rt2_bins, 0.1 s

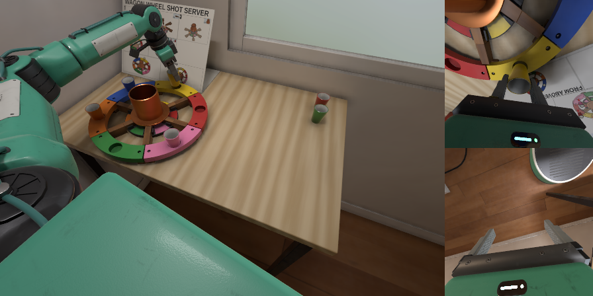R 337 -469 968, 0 0 -100, 0 100 0, 110. L 641 579 887, 22 -12 -97, 51 86 0, 45. Base. Head 32 50. Camera 118 40 1316, 54 33 -77, 52 -85 0

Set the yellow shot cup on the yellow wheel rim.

0 128 128 128 128 128 128 0 128 128 124 128 128 128 172 128 128 128 128 128
